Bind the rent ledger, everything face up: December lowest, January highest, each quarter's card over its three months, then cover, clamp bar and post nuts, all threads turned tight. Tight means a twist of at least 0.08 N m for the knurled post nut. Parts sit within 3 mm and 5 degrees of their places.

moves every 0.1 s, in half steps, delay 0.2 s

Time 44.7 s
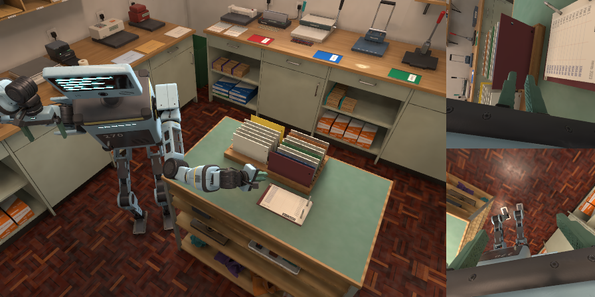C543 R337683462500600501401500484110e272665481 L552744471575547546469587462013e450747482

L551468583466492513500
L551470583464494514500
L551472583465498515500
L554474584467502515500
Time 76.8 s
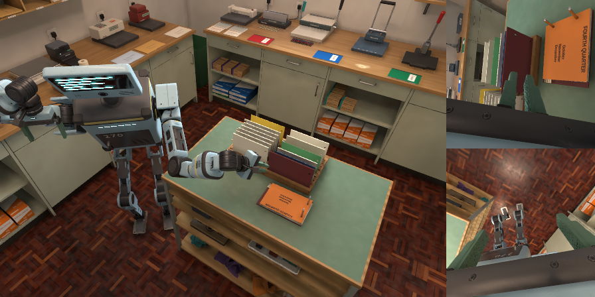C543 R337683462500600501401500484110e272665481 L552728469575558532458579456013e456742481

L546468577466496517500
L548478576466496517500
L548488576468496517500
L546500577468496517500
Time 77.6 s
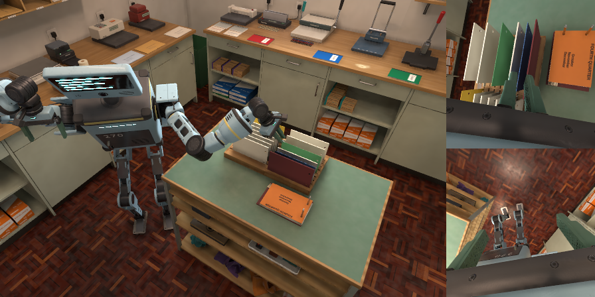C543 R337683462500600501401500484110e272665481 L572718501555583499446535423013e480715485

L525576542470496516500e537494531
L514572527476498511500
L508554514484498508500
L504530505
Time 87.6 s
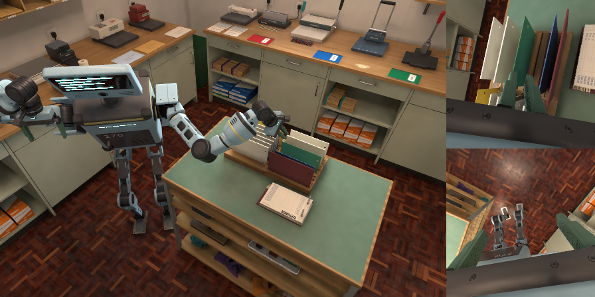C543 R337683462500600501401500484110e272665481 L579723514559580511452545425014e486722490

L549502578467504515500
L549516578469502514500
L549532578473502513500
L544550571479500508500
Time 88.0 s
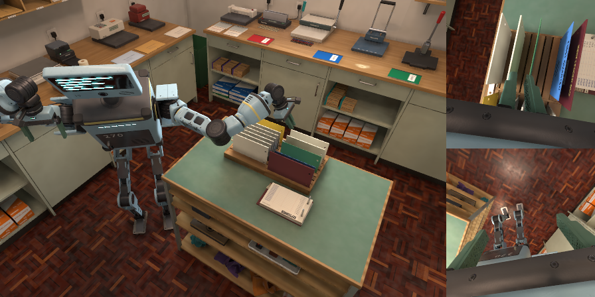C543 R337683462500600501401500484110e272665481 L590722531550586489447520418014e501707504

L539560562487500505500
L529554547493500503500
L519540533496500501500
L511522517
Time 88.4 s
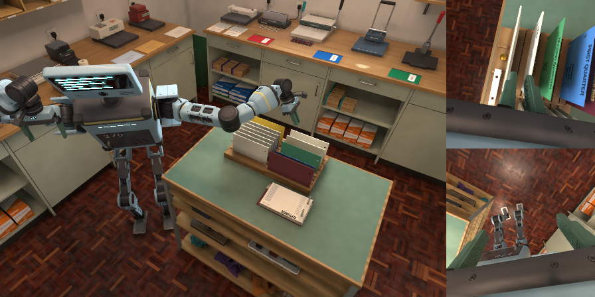C543 R337683462500600501401500484110e272665481 L600732546543587474445502416014e512705522

hold
hold
hold
L501526497
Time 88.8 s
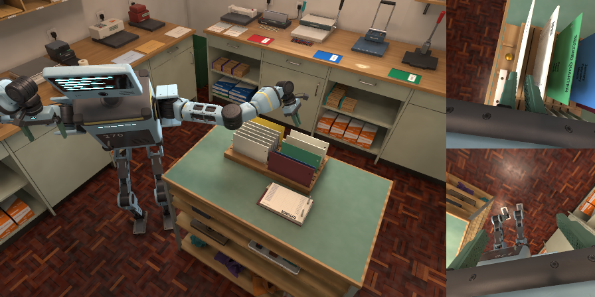C543 R337683462500600501401500484110e272665481 L603738551542587473445500416014e515706528

L503554497
L503572497e499524492
L502578499e497526493
L500568500e498524494
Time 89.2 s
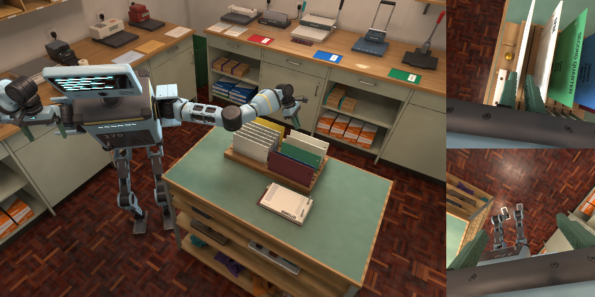C543 R337683462500600501401500484110e272665481 L603744550542586473445500416014e514709527

L500548500e502516499
L500524500
hold
hold
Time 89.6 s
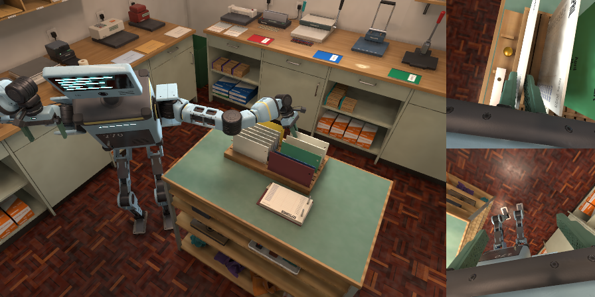C543 R337683462500600501401500484110e272665481 L603758550542586473445500416014e514714526

L499500498500498500487
hold
L500500500
hold
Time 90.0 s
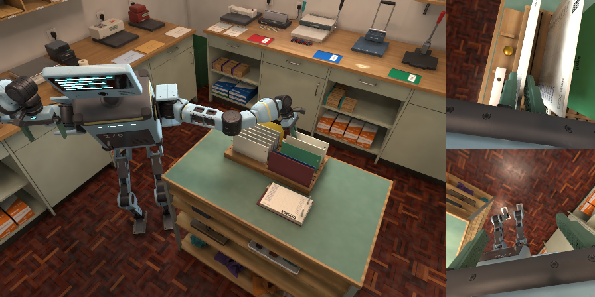C543 R337683462500600501401500484110e272665481 L603759550542586473446500416007e514714525

hold
hold
L500470500
L500440500500500500500
L500422500
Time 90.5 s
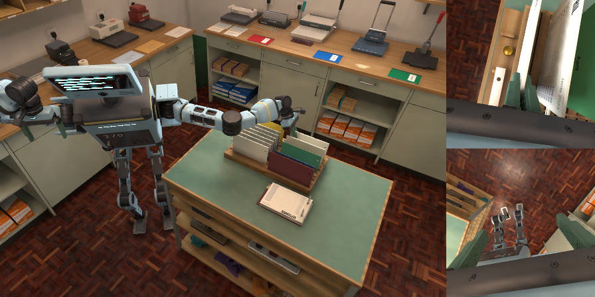C543 R337683462500600501401500484110e272665481 L603758550542587473446500416004e514714525

L498414501
L500412500
L500414500
L500424500e505458518
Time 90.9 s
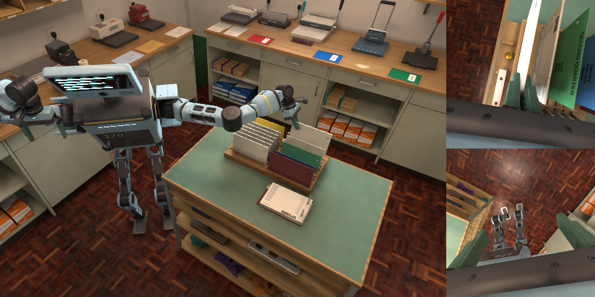C543 R337683462500600501401500484110e272665481 L603741550542587473446500416004e514709527

L500438500
L500464500
L500488500500500500500
hold
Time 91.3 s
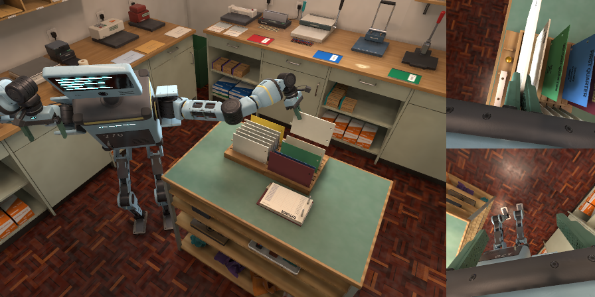C543 R337683462500600501401500484110e272665481 L603726550542587473446500416004e515701530

hold
L488490475510500494500
L476480447521498488500
L464474424528498485500
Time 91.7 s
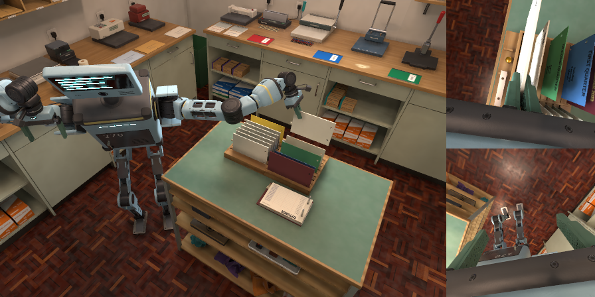C543 R338683462500600501401500484110e272665481 L603725550542587474446501416004e515700531

L460474419531500486500
L460474419533500485500
L461474421533498485500
L460480417533500485500
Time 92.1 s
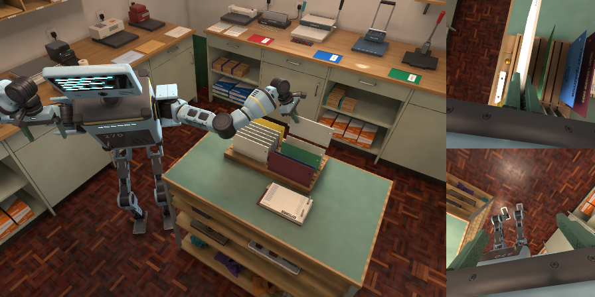C543 R337683462500600501401500484110e272665481 L595720534552585493448525418004e506706510

L460484412532502483500e438550438
L459492411532502483500e436552445
L457498409532502483500
L457504409532504483500
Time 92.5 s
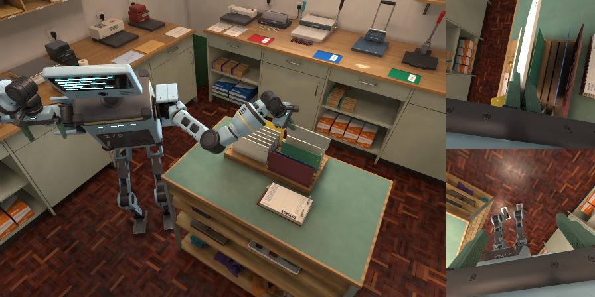C543 R337683462500600501401500484110e272665481 L586716516562577514453551428004e493717495

L458512411530506484500
L458520411529506487500
L460526412529506487500
L461534414530508484500
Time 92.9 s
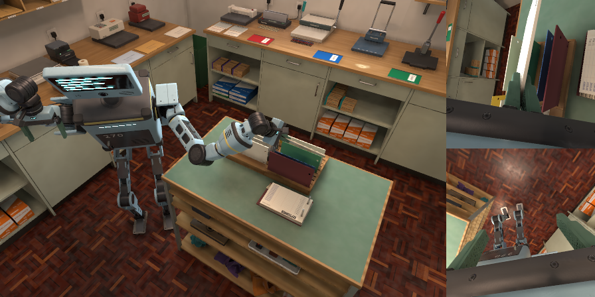C543 R337683462500600501401500484110e272665481 L576718496571564529458571444004e480730487

L463542420530508484500
L466554427531508486500
L472564438533506485500
L476576449532506483500
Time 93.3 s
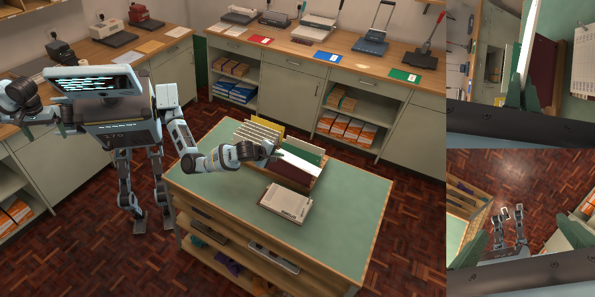C543 R337683462500600501401500484110e272665481 L568726478579548538465586464004e470743486

L482584460531506482500
L486590469530504484500
L489588476528502485500
L493572481523502487500
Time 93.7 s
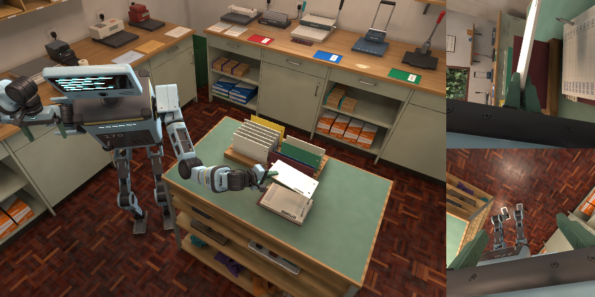C543 R337683462500600501401500484110e272665481 L563743467585528544475596488004e465757491

L495550487518502491500
L498524494
hold
hold
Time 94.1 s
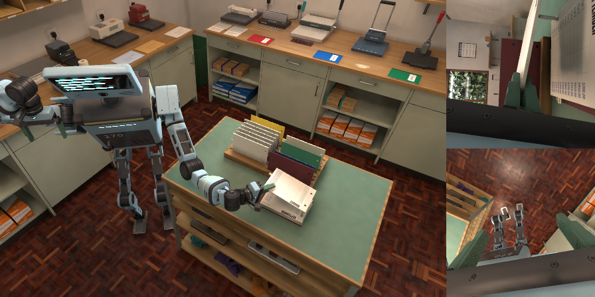C543 R337683462500600501401500484110e272665481 L561757464588513546483598504004e465764497

hold
L500500500
L500504500
L500512500500502500500e492504501
L501518502
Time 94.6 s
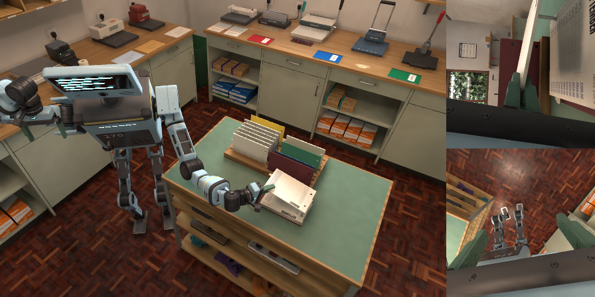C543 R337683462500600501401500484110e272665481 L561757464588513546483598504004e465764497

L498522501500502500500
L500530500
L500540500
L500544500
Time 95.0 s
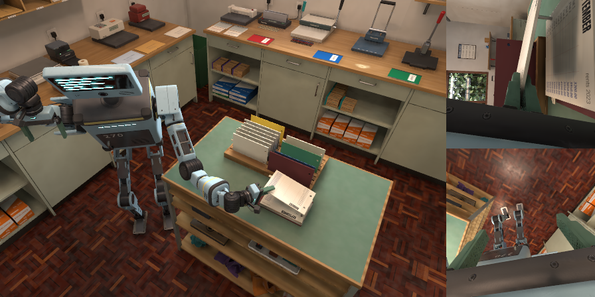C543 R337683462500600501401500484110e272665481 L561761464588514545482598504004e464765497

L500544500
L500534500500500500540
L500516500500500500540
L500502500500500500537
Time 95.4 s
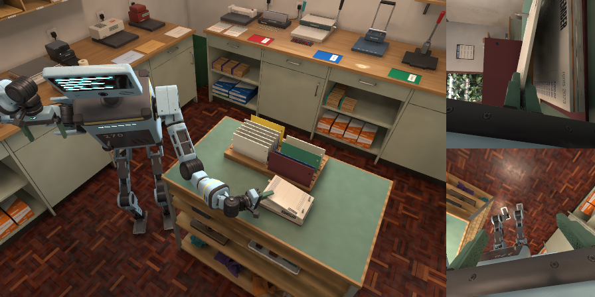C543 R337683462500600501401500484110e272665481 L561770464588514545482598504004e465766499

L500500500
hold
hold
hold
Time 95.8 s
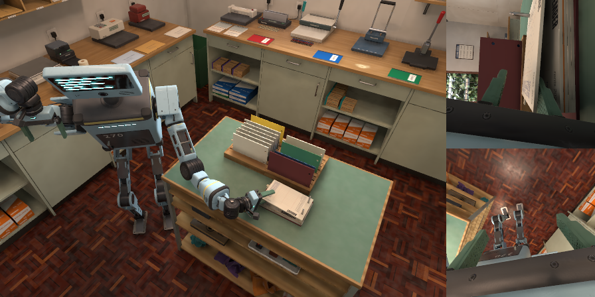C543 R337683462500600501401500484110e272665481 L561772464588514545482598505046e465767499

hold
L468500484
L436500467
L420500458
L422492459
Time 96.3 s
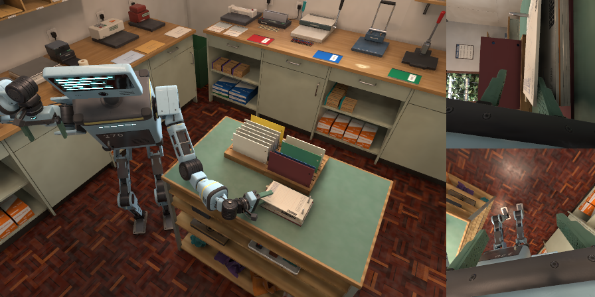C543 R338683462500600501401500484110e272665481 L557773462588514545482598505046e463767499

L444466470498500501500
L471436485495498504500
L490410495493498505500e483476477
L497398499493498503468e487470473
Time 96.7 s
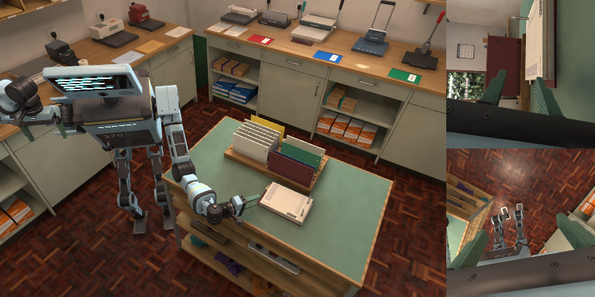C543 R337683462500600501401500484110e272665481 L543767454588515545482598504045e455767495

L500394500493498503500e496464472
L501394502493498503500
L500394511491498504500
L500396522491496504500
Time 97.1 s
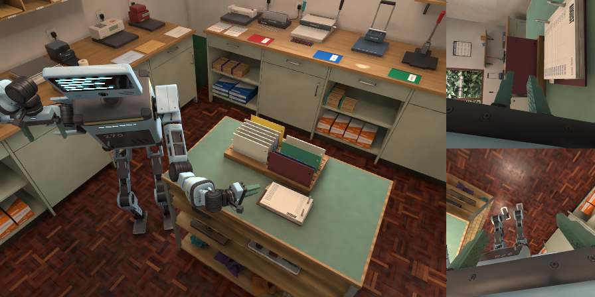C543 R337683462500600501401500484110e272665481 L542745454587520545479598498016e452760490

L500402539489494504500
L500412556487490505500
L498426574485488506500
L499436586483486506500
